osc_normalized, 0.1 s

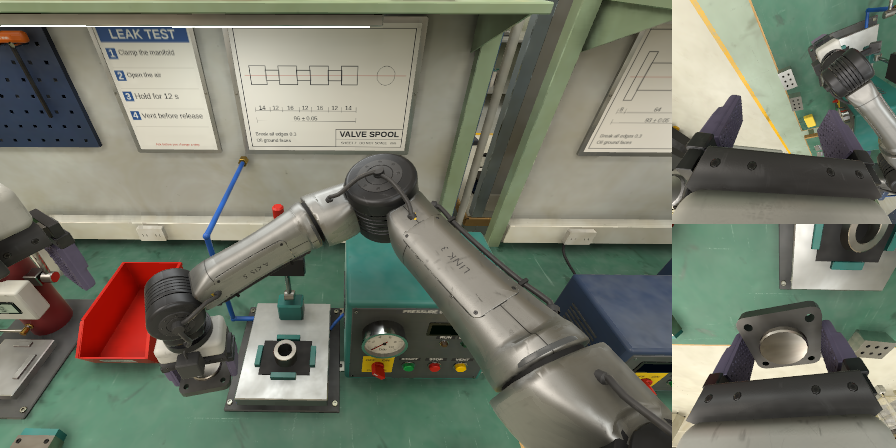R 540 -200 188, 0 0 -100, -74 -67 0, 80. L 521 -74 504, 0 0 -100, 0 -100 0, 94. Base. Camera 204 -74 728, 41 -67 -62, -85 -52 0

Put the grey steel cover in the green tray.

[0.000, 0.000, 0.000, 0.000, 0.000, 0.000, -0.49, 0.000, 0.000, 0.000, 0.000, 0.000, 0.000, -1.00, 0.109, 0.065, -0.005]
